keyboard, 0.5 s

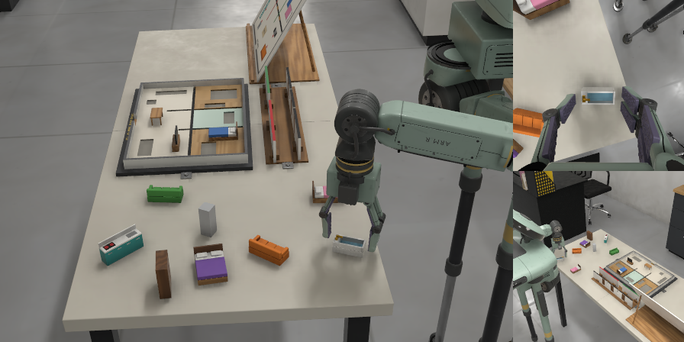R 145 796 961, 0 100 0, 94 0 -34, 75. Camera 838, -2 56 83, 100 3 0

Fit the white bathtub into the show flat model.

> f15 x23
